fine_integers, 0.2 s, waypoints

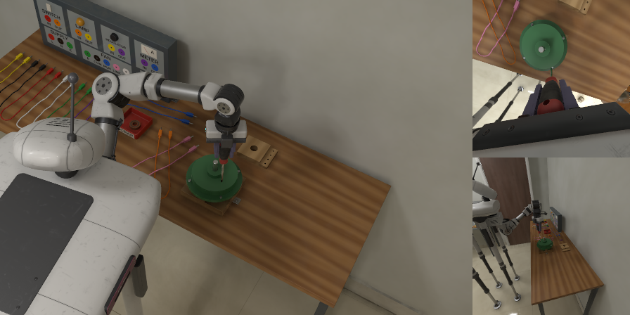R 552 -255 274, 0 -1 -100, 39 -92 0, 33. Base. Camera -461 -525 1569, 61 14 -78, 32 -94 8
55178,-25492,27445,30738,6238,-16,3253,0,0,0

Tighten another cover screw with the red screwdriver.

56460,-24571,29345,28489,13117,3,119,0,0,0
